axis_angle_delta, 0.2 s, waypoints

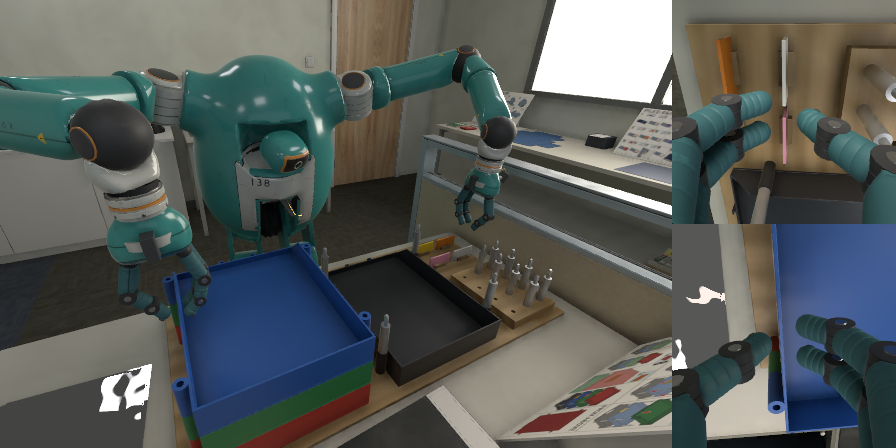R 524 -222 201, -1 6 -100, -13 99 6, 16, tips 0 -17 145, 12 16 147, -12 16 147. L 333 465 131, -8 -1 -100, 99 7 -8, 17, tips 0 17 145, 12 -16 146, -12 -16 147. Base. Camera 929 -141 516, -83 32 -46, 35 94 2

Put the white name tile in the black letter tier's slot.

right position: 0.0 0.0 0.0; gripper: 1.5; thumb: 0.0 0.0 0.0; index: 0.0 0.0 0.0; middle: 0.0 0.0 0.0
left position: -0.8 0.5 -4.1; rotation: -0.02 0.01 1.00 2.2; gripper: 1.6; thumb: 0.0 0.0 0.0; index: 0.0 0.0 0.0; middle: 0.0 0.0 0.0
base: 0.0 0.0 0.0
